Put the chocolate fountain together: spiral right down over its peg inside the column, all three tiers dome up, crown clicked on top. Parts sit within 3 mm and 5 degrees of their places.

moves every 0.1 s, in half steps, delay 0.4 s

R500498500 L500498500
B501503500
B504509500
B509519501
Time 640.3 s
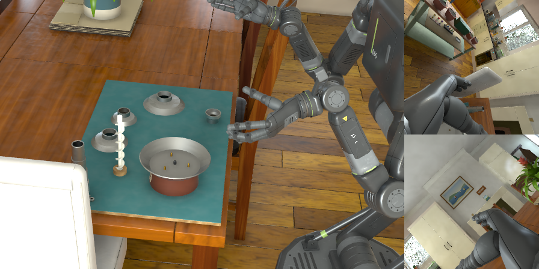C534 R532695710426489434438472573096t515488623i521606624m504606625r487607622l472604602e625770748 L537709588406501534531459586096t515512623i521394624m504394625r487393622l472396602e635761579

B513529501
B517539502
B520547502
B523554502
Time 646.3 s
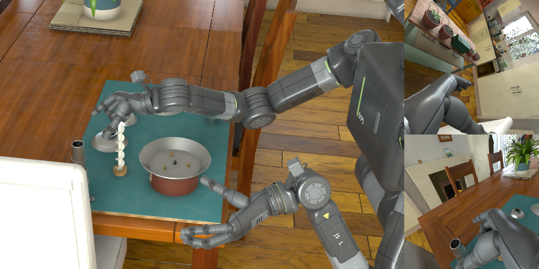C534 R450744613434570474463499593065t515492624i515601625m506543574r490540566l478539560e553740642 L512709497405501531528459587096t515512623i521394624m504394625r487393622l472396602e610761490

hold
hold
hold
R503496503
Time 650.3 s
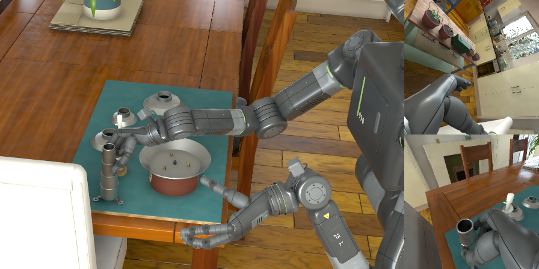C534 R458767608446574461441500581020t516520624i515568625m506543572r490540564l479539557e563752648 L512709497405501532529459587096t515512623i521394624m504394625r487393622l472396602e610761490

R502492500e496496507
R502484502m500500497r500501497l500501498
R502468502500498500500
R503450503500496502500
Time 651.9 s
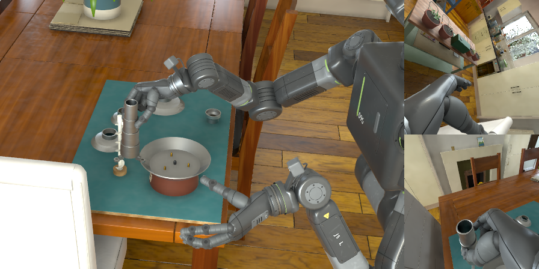C534 R476735617454574451427500568021t514520624i516568626m506545562r489542556l478542551e565747667 L512709497405501532529459587096t515512623i521394624m504394625r487393622l472396602e610761490

R557530529498490498500e564510552
R539526519e548506540
R522520511500496500500
R511514505
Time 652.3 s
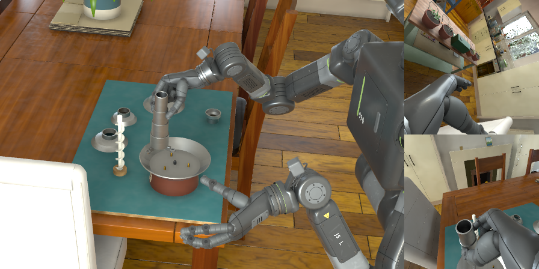C534 R494736626459574447420499560021t514520624i516568626m506545562r489542556l478542551e579751681 L512709497405501532529459587096t515512623i521394624m504394625r487393622l472396602e610761490

hold
R502500500
hold
hold
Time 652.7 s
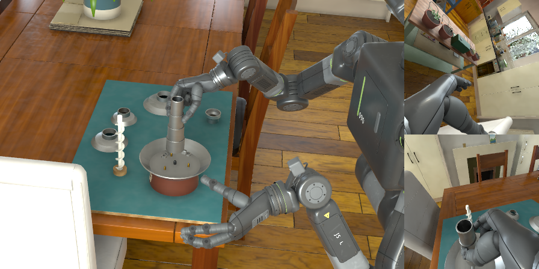C534 R501741629462574445417500556021t516520624i516568626m506545562r489542556l478542551e587752686 L512709497405501532529459587096t515512623i521394624m504394625r487393622l472396602e610761490

hold
hold
R500498498
hold
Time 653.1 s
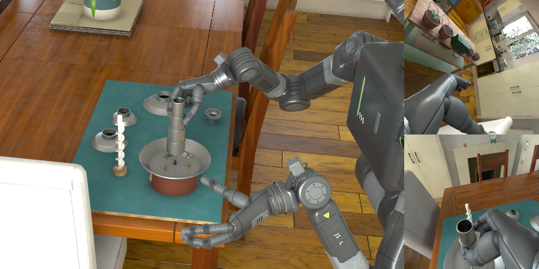C534 R501742629462574444417500556021t516520624i516568626m506545562r489542556l478542551e587752686 L512709497405501532529459587096t515512623i521394624m504394625r487393622l472396602e610761490

hold
hold
R502502500500498500500
R500508500500496500500
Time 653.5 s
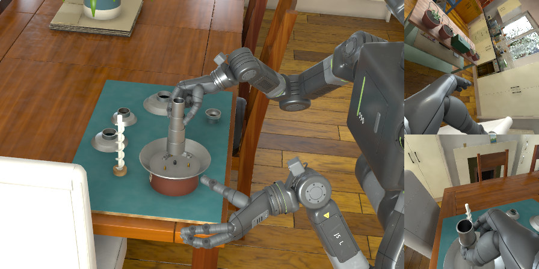C534 R501742629462574445417500556021t516520624i516568626m506545562r489542556l478542551e587753686 L512709497405501532529459587096t515512623i521394624m504394625r487393622l472396602e610761490

R500514500500494500500
R500514500500494500500
R500514500500494500500
R500512500
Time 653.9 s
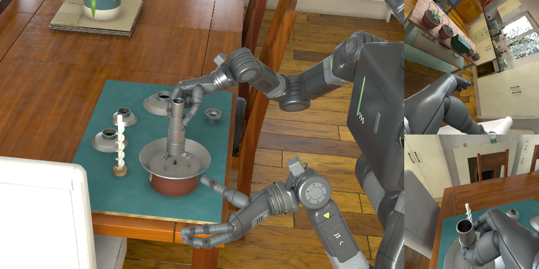C534 R501743629463574444417500556021t516520624i516568626m506545562r489542556l478542551e588753687 L512709497405501532529459587096t515512623i521394624m504394625r487393622l472396602e610761490

R500510500500498500500
R500508500
R502508500
R502510500
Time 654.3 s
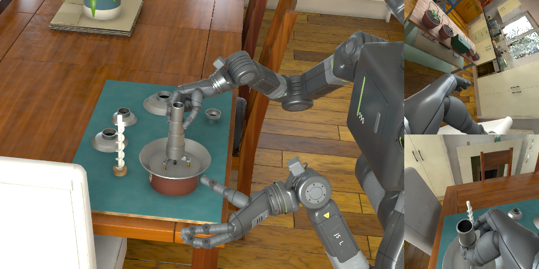C534 R501746629465574443415500552021t516520624i516568626m506545562r489542556l478542551e590753688 L512709497405501532529459587096t515512623i521394624m504394625r487393622l472396602e610761490

R502510500
R502510500
R502508498
R500506498
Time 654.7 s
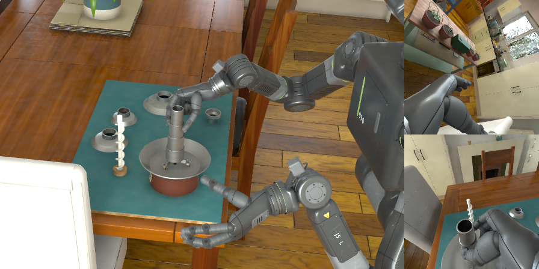C534 R501749629465574443414500552021t516520624i516568626m506545562r489542556l478542551e592754688 L512709497405501532529459587096t515512623i521394624m504394625r487393622l472396602e610761490

hold
hold
hold
Rt501511498i501489497
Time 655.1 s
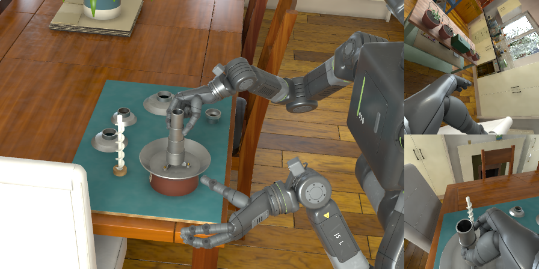C534 R501751629465574443414500552021t516520624i516568626m506545562r489542556l478542551e593755687 L512709497405501532529459587096t515512623i521394624m504394625r487393622l472396602e610761490

Rt499500500i500499500
Rt500499500i500501500
Rt500499500i500501500
Rt500498500i500502500
R502496502t500497500i500502500
R506486510t500492500i500510500m500499504r500500503l501498502
R512474519t500489500i500514500m500498507r500499504l500499503
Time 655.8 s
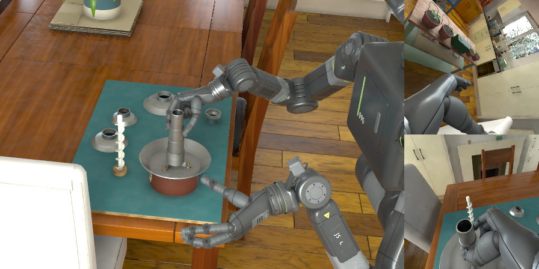C534 R501751629465574443414500552024t516518625i516570626m506545562r489542556l478542551e593755687 L512709497405501532529459587096t515512623i521394624m504394625r487393622l472396602e610761490

R518462529t500490500i500514500m500499508r501497504l501498505
R519458535t500495500m500500507r500499505l500499504
R506460545500498500500m500500505r500500504
R486468552500496500500r500500504l500500502
R455472562502494500500r500500502
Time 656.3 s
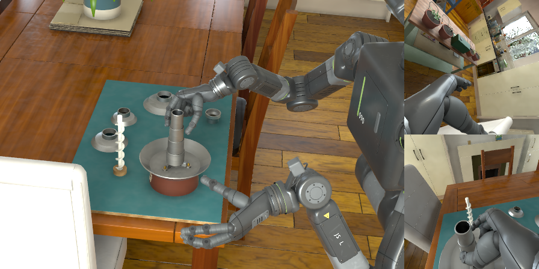C534 R502748631465574443415500552039t515509625i515582626m506544568r490542559l478541554e593753690 L512709497405501532529459587096t515512623i521394624m504394625r487393622l472396602e610761490

R430472566502494500500r500500502l501500502
R408476555500492500500
R394480535500492500500
R386486505500490500500
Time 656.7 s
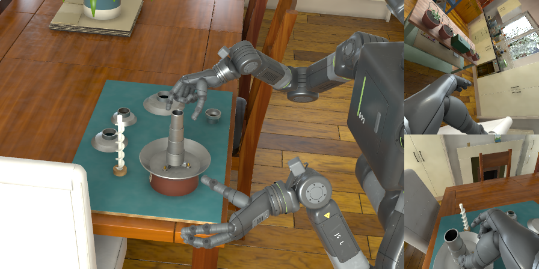C534 R502741641466574442414500550044t516506625i515587626m506543574r490540564l478540558e594747696 L512709497405500532529459587096t515512623i521394624m504394625r487393622l472396602e610761490

R390492479502492500500
R405502460502494500500
R424510454502496500500
R454518461
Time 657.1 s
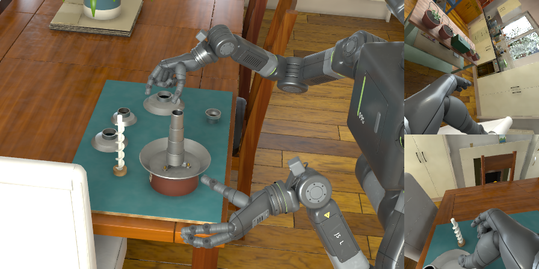C534 R483737650470574441411500545044t516506625i515587626m506543574r490541566l479539559e581741694 L512709498405501531528460587096t515512623i521394624m504394625r487393622l472396602e610761490

R478520472
R493514486
hold
hold
